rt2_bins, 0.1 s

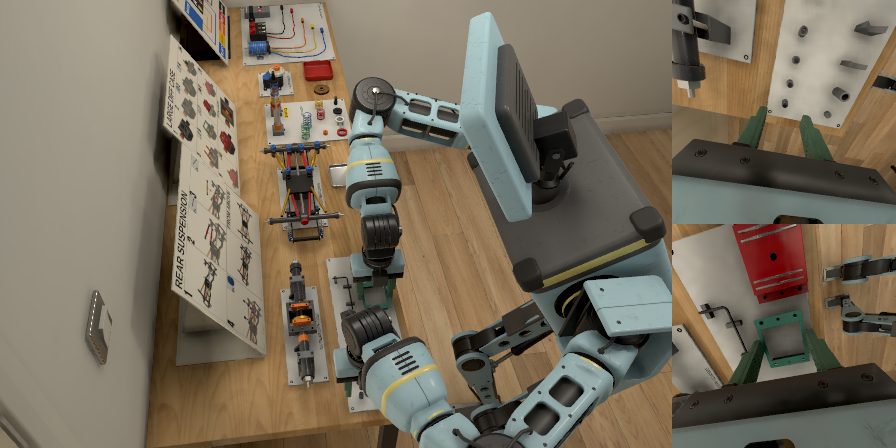R 410 -69 21, 0 -1 -100, -100 -1 0, 59. L 477 182 51, 0 0 -100, -100 -1 0, 46. Base. Camera 603 755 1147, -8 -68 -73, -99 12 0

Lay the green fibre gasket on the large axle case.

0 130 129 138 128 128 128 132 128 128 128 128 128 128 148 128 128 128
